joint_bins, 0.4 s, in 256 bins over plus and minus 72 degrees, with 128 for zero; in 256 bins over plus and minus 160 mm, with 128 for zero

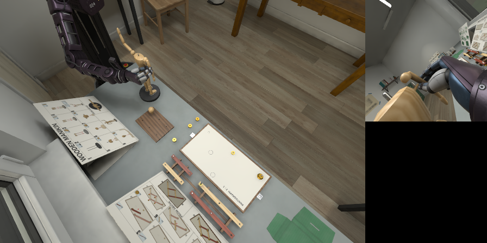R joints 32 38 -14 72 138 -16 -9, 664 -281 984, 58 80 12, 78 -60 18, 8, tips 12 26 105, 20 46 106, 6 48 105, -9 36 47, -19 35 43. Torso joints 597. Base. Camera 1084 -729 1606, -23 40 -89, 89 46 -2

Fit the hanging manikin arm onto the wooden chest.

128 126 131 125 128 124 125 0 128 128 128 128 128 128 128 128 128 128 128 128 128 128 128 128 128 128 128
